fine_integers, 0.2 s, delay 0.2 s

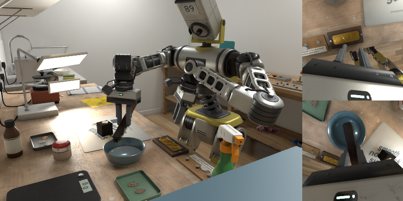R 528 49 1007, 3 1 -100, 54 -84 1, 24. L 321 105 987, 24 -16 -96, -56 -83 0, 37. Base. Camera 944 733 1324, -59 -75 -29, -79 62 0
52837,4946,100739,30091,8907,456,2369,32103,10485,98721,28944,-8836,4267,3656,0,0,0

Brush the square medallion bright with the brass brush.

51414,-4082,101254,30664,6609,2390,0,32110,10398,98731,28956,-8845,4264,3656,-1,-5,0
